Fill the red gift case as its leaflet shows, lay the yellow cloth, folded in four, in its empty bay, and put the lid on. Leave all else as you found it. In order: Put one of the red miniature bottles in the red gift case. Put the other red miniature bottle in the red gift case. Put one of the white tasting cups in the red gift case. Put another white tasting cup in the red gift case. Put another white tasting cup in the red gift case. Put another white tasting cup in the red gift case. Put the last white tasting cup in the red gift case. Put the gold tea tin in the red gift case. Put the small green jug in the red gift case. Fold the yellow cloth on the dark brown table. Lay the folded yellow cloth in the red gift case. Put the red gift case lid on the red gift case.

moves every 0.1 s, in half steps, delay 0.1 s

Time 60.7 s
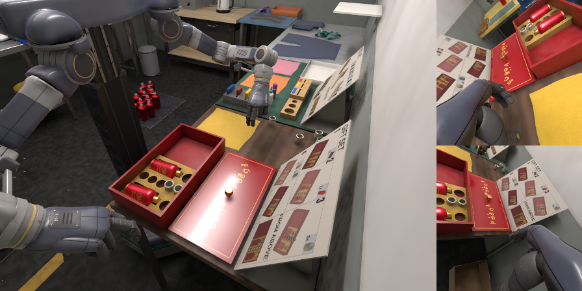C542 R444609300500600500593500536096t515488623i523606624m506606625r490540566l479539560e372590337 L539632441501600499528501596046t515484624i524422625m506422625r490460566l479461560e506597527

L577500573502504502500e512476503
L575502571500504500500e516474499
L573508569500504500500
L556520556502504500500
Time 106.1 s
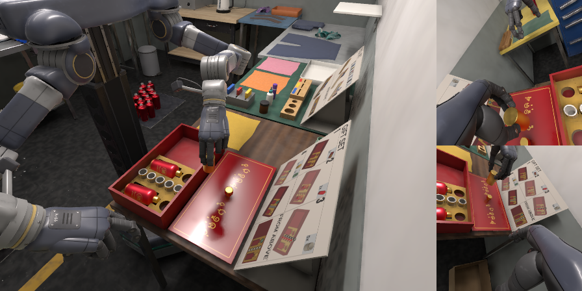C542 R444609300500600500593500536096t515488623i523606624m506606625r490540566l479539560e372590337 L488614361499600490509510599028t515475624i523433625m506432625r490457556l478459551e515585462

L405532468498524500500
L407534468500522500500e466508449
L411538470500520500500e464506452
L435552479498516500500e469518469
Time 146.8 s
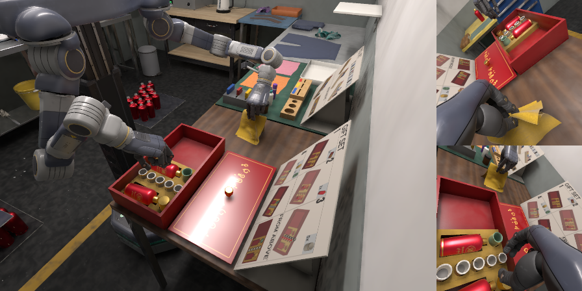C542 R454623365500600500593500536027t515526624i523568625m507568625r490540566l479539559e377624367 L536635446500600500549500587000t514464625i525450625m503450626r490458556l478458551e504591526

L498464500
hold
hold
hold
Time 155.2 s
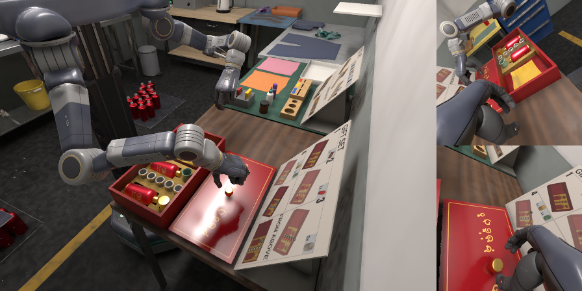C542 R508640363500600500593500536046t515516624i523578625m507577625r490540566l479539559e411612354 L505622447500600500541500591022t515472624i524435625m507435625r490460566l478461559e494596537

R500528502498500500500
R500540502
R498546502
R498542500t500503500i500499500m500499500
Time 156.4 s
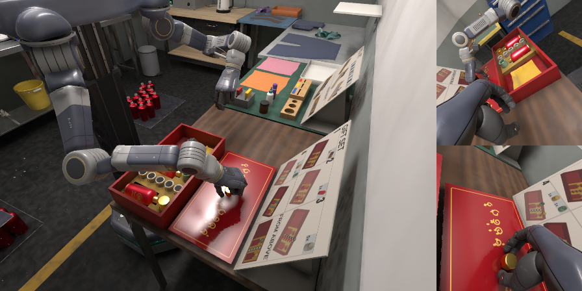C542 R509653363500600500593500536033t515522624i524570626m506569625r490540566l479539560e410616358 L505622447500600500541500591022t515472624i524435625m507435625r490460566l478461559e494596537

Ri500494500m500495500 L498498500
Rm500495500
Ri500494500m500495500
Ri500494500m500495500
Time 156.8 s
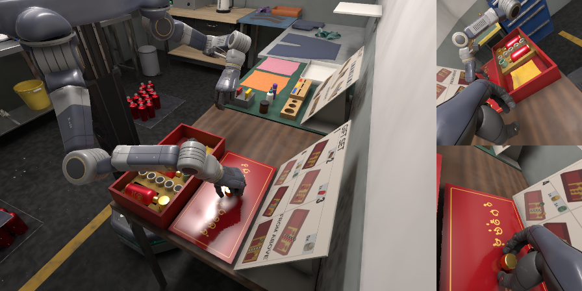C542 R509653363500600500593500536028t515521624i524565626m506563625r490540566l479539560e410616358 L505622447500600500541500591022t515472624i524435625m507435625r490460566l478461559e494596537

Ri500494500m500497500
Ri500493499m500500499
Ri500493499
Rt501507499i499495498m500496498
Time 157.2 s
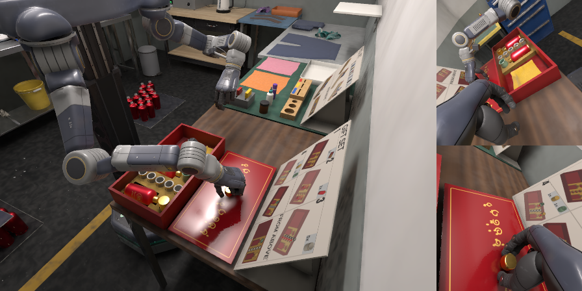C542 R509653363500600500593500536025t515521624i524559626m506562625r490540566l479539560e410616358 L505622447500600500541500591022t515472624i524435625m507435625r490460566l478461559e494596537

Rt502519496i498491497m499490497r500500498l500500498
Rt503528492i497487495m499486495r500500497l501500497
Rt503529490i497486494m499487494r500500497
Rt503530490i497484494m499486494r500500497l501501497
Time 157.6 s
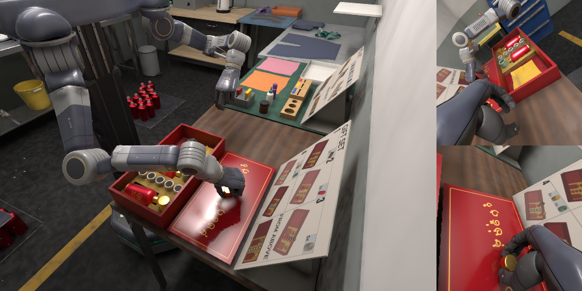C542 R509653363500600500593500536017t515525624i524557625m506558625r490540564l479539557e410616358 L505622447500600500541500591022t515472624i524435625m507435625r490460566l478461559e494596537

Rm500486493r500500497
Rm500486493r500500497l500500498
Rt502530489r500500497l500500498
R498496500
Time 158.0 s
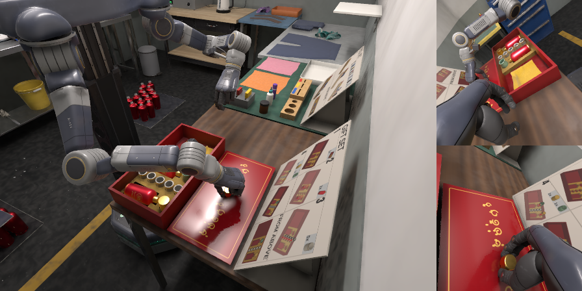C542 R509653363500600500594500535016t516526624i524557625m506557625r491540560l479540554e410616358 L505622447500600500541500591022t515472624i524435625m507435625r490460566l478461559e494596537

R500472500i496485494r500501497l500501498
R502442498e513474477
R504418498
R500408500i497484493r499501499l500501499
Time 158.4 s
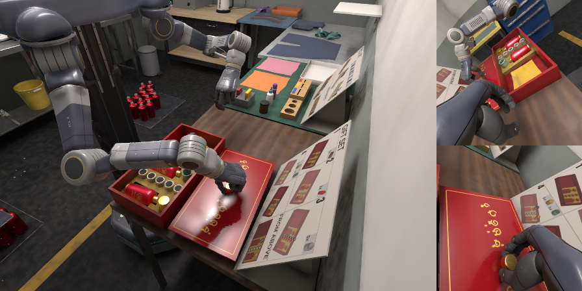C542 R509643362500600499593500536016t514526624i524557625m506557625r491541557l479541552e411612354 L505622447500600500541500591022t515472624i524435625m507435625r490460566l478461559e494596537

R488410507
R473422515
R443452530r500502499l500500499
R416482544e444530510
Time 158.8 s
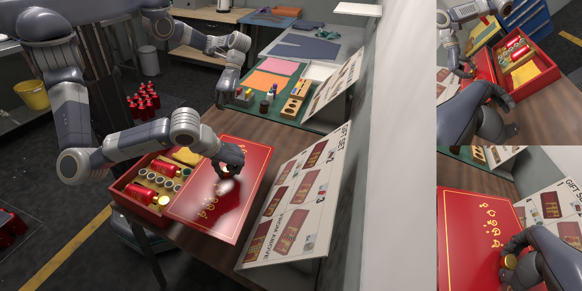C542 R505628365500600499593500536015t514526624i525556625m506557625r490541557l478542552e412609352 L505622447500600500541500591022t515472624i524435625m507435625r490460566l478461559e494596537

R404498550e433540523
R404500552e435542533
R404502552e438544541
R406502552e438544551
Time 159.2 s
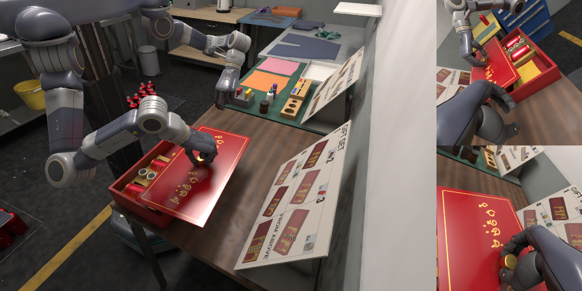C542 R485628375501600499593500535015t514526624i525556625m506557625r490543556l478542551e399617357 L505622447500600500541500591022t515472624i524435625m507435625r490460566l478461559e494596537

R406502552e443544563
R408504550e443542575
R428514539e453536580
R453520526500500502500e469528575
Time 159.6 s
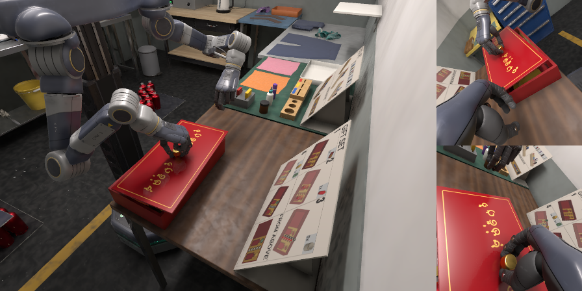C542 R464630386501600499594500535015t514526624i525556625m506557625r490543556l478542551e382629376 L505622447500600500541500591022t515472624i524435625m507435625r490460566l478461559e494596537

R479514515t505529489m499486492e486518543
Re498506510
Re498500496
Rt505528490i495482493m501489494e498498494
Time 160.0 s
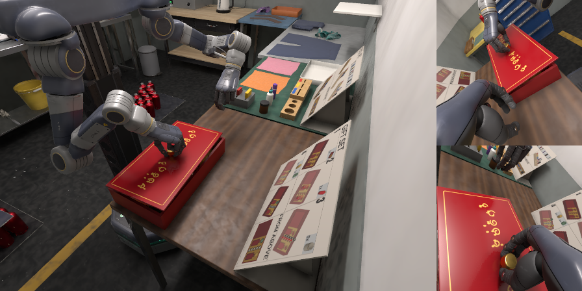C542 R461632388500600499594500535013t514527623i525557625m504555624r490543556l478542551e381631382 L505622447500600500541500591022t515472624i524435625m507435625r490460566l478461559e494596537

R496498500i495484494m501489494e496500494
Ri494482492e496500496
Rt503527490i495482492
hold
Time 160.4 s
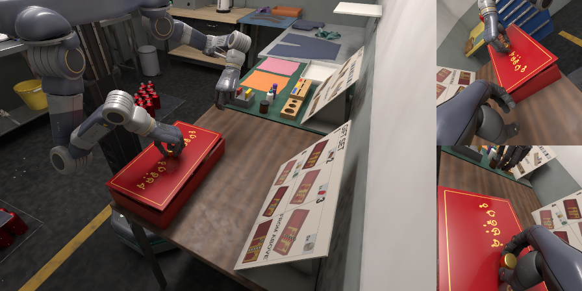C542 R461632388500600499594500535015t517527624i524559626m506555625r490543556l478542551e381631382 L505622447500600500541500591022t515472624i524435625m507435625r490460566l478461559e494596537

R498500500502504498500
R498504502504508496500i494481492
R496506502504508496500
R496506502504508498500
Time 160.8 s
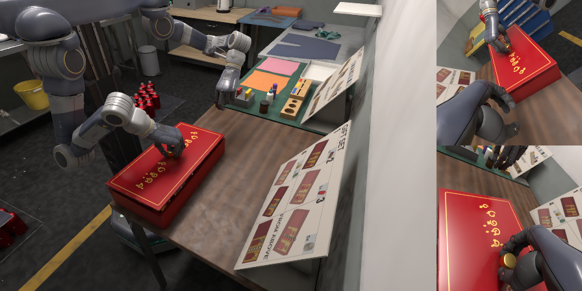C542 R461634388502600502595498531014t516527624i527557626m507556625r490543556l478542551e380633389 L505622447500600500541500591022t515472624i524435625m507435625r490460566l478461559e494596537

R498508500e501510530
R498510500e501506526
R498508500500500500500e497504516
R498508500t503528490i493483493e490502504
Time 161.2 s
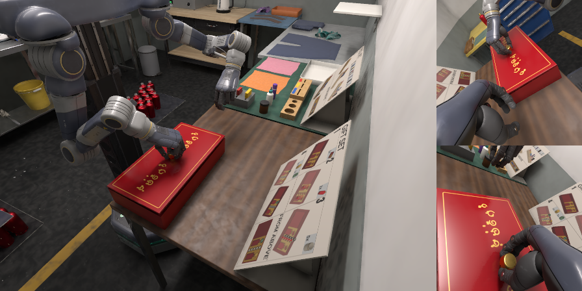C542 R462636388503600503596497528014t516527624i527557626m507556625r490543556l478542551e381634396 L505622447500600500541500591022t515472624i524435625m507435625r490460566l478461559e494596537

R496510500e486500499
R496510500e482498493
R498496500e502502498
Ri497483493m499486492e508504508
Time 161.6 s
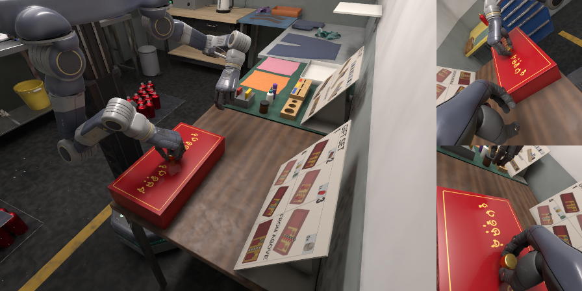C542 R461637388502600503596497529015t515527624i523558626m506557625r490543556l478542551e379634395 L505622447500600500541500591022t515472624i524435625m507435625r490460566l478461559e494596537

hold
hold
hold
hold
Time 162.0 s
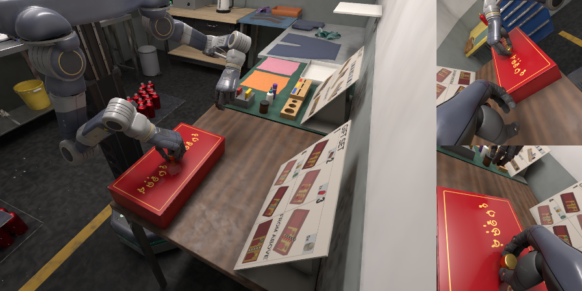C542 R462637388502600503596497529015t515527624i523558626m505557625r490543556l478542551e380634395 L505622447500600500541500591022t515472624i524435625m507435625r490460566l478461559e494596537

R496502500500500498500e492498500
R498506500e484496495
R498508500e483496487
R498510500e483496485
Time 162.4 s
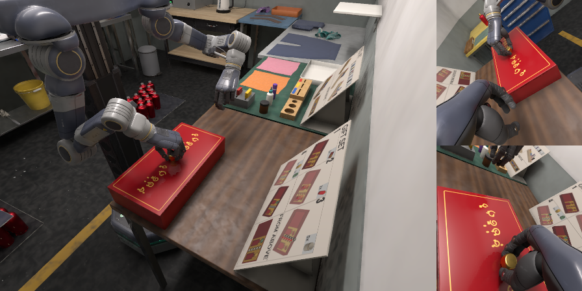C542 R461637388503600503596496528015t515528623i523558626m505557625r490543556l478542551e378633394 L505622447500600500541500591022t515472624i524435625m507435625r490460566l478461559e494596537

Rt504527491m500485491
hold
hold
R500504496t503528490m499487492
